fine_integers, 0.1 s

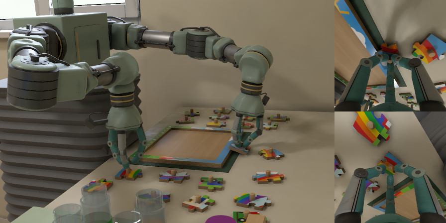R 320 -232 42, 0 1 -100, -25 97 0, 22, tips 0 -19 147, 17 9 146, -17 10 146. L 574 12 30, -18 0 -98, 98 10 -17, 9, tips 0 12 147, 11 -6 147, -12 -7 147. Base. Camera 805 -1209 439, -34 91 -24, 94 34 -5
31957,-23248,4187,-3921,31133,82,2227,0,-1913,14708,1657,947,14633,-1664,956,14632,57403,1239,3019,-20115,-22307,1750,907,0,1156,14714,1102,-609,14717,-1166,-672,14709,0,0,0

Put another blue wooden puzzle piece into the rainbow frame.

31963,-23240,4187,-3917,31137,85,2262,0,-1945,14692,1687,967,14647,-1690,984,14646,56908,621,5102,-19103,-23270,1701,0,0,332,14257,42,-55,14059,-107,-68,14053,-1,-1,0
